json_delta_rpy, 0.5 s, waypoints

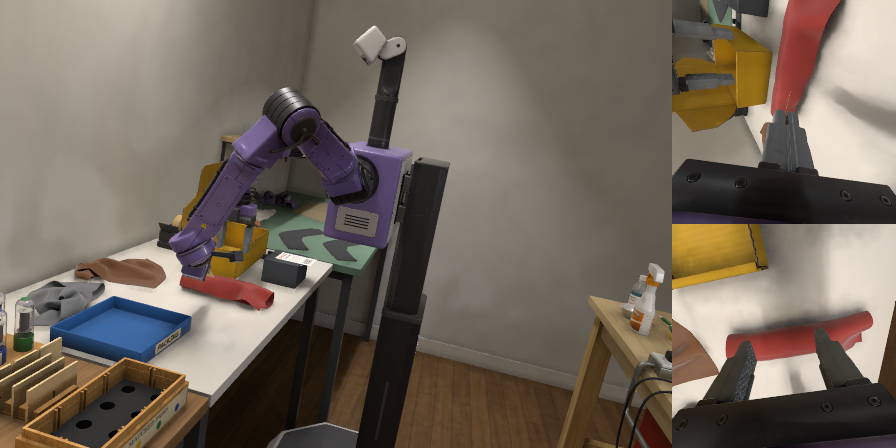R 374 157 131, 0 0 -100, -100 -6 0, 65. L 370 334 116, 22 -82 -52, -3 53 -85, 2. Base. Camera -161 1491 554, 19 -96 -22, -96 -23 17

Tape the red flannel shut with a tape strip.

{"right": {"position": {"x": 1.5, "y": 37.2, "z": -29.1}, "rotation": {"roll": 0.4, "pitch": -0.4, "yaw": 0.1}}, "left": {"position": {"x": 0.0, "y": -0.1, "z": 0.0}, "rotation": {"roll": 0.2, "pitch": -0.1, "yaw": 0.0}, "grip": 0.03}, "base": {"forward": -0.1, "left": 0.0, "turn_left": 0.1}}
